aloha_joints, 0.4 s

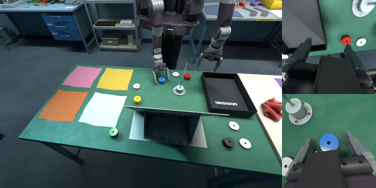R joints -41 59 41 77 0 -43 0, 435 139 825, 54 47 -70, 66 -75 0, 94. L joints 37 29 25 105 0 21 -37, 347 404 969, 0 0 -100, 0 -100 0, 94. Torso joints 805. Base. Camera 1135 346 1503, -57 -32 -76, -46 89 -4
[0.642, 0.504, 0.439, 1.827, 0.000, 0.372, -0.641, 1.00, -0.718, 1.026, 0.710, 1.350, -0.004, -0.744, 0.003, 1.00, 0.805, 0.000, 0.000, 0.000]

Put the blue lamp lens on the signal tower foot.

[0.642, 0.504, 0.438, 1.826, 0.000, 0.373, -0.641, 1.00, -0.719, 1.032, 0.707, 1.345, -0.002, -0.740, 0.003, 0.57, 0.805, 0.000, 0.000, 0.000]
